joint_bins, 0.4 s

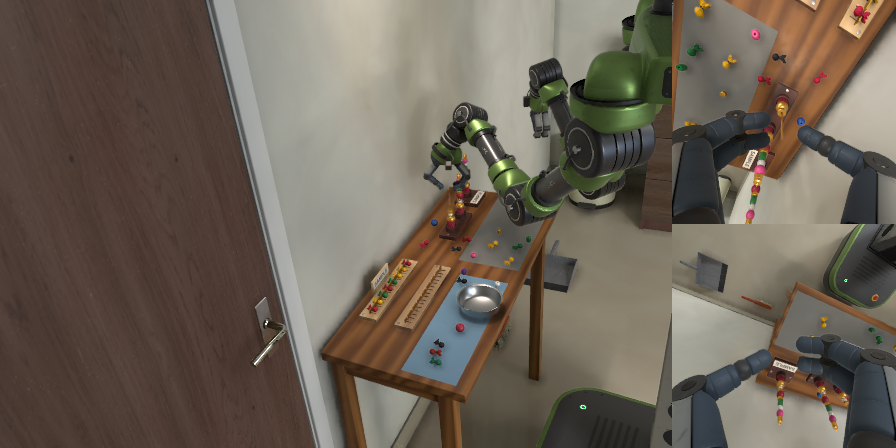R joints 34 14 129 -16 -105 -164, 422 -489 1028, 0 0 -100, -51 86 0, 24, tips 0 -21 129, 12 20 130, -12 20 131. L joints -43 40 76 -36 -95 -124, 587 -155 980, 0 0 -100, 92 39 1, 26, tips 0 22 130, 12 -21 131, -12 -21 131. Torso joints 615. Base. Camera -116 1335 1880, 52 -68 -51, -83 -53 -15

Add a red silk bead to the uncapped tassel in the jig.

128 128 128 128 128 128 48 128 128 128 128 128 128 128 128 128 143 81 193 133 121 107 53 128 128 128 128 128 128 128 128 128 128 128 128 128
